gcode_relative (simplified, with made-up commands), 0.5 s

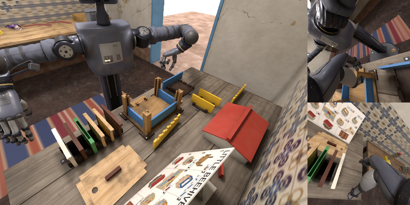R 456 -406 223, 0 0 -100, 100 0 0, 96, tips 15 -12 123, 21 106 124, 4 106 125, -13 107 122, -28 104 102. L 279 296 200, 16 -20 -97, 77 64 -1, 22, tips 15 -28 124, 23 -65 125, 6 -65 125, -10 -40 66, -22 -39 60. Base. Camera 932 -188 635, -63 38 -67, 49 87 4

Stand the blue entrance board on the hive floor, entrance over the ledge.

T2 G91 G1 X-45.6 Y81.8 Z-55.0 A-2.8 B-2.9 C-17.8 S22.2
